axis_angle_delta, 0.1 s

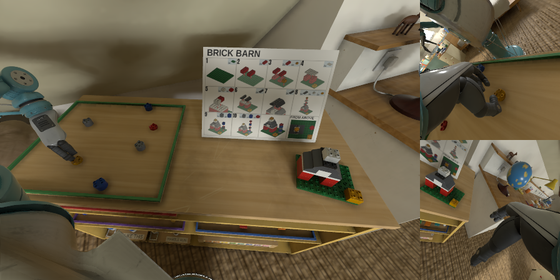R 455 -355 199, 0 0 -100, 100 0 0, 96, tips 15 -12 123, 21 106 124, 4 106 125. L 250 573 42, 0 0 -100, 20 98 0, 16, tips 18 -25 107, 17 -69 108, 6 -43 74. Base. Head 32 49. Camera 230 41 456, 56 35 -76, 53 -85 0

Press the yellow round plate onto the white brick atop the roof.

right thumb: 0.0 0.0 0.0
left position: 0.0 -0.1 -1.3; rotation: -0.06 0.05 1.00 0.5; gripper: 1.6; thumb: 0.0 0.1 0.0; index: 0.0 0.0 0.0; middle: 0.0 0.0 0.0
